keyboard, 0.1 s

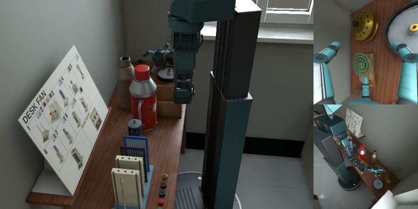R -56 984 1666, -49 73 47, 52 68 -52, 137, tips 0 -77 153, 66 38 152, -66 38 153. Base. Camera 1094, -2 60 80, 100 3 0

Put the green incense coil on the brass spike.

> a15 s8 q1 z4
